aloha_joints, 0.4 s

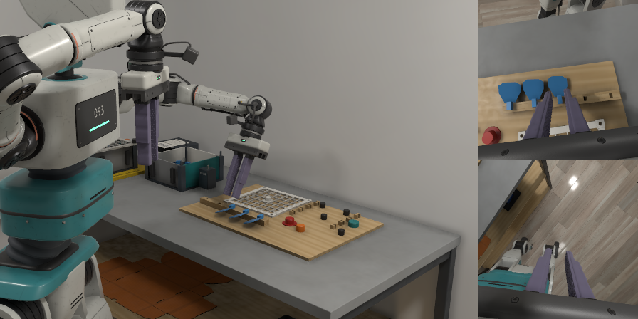R joints 136 45 -98 113 -50 100 -110, 330 -175 1189, 0 0 -100, 0 -100 0, 26. L joints 58 81 -64 92 -71 94 -110, 354 414 925, -22 -37 -90, -86 51 0, 23. Torso joints 391. Base. Camera 761 -1284 1521, -21 94 -27, 97 23 2
[1.017, 1.406, -1.113, 1.607, -1.246, 1.638, -1.922, 0.18, 2.382, 0.777, -1.711, 1.974, -0.871, 1.744, -1.922, 0.20, 0.391, 0.000, 0.000, 0.000]

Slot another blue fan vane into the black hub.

[0.988, 1.398, -1.126, 1.597, -1.261, 1.602, -1.949, 0.18, 2.382, 0.776, -1.711, 1.973, -0.871, 1.744, -1.923, 0.20, 0.391, 0.000, 0.000, 0.000]
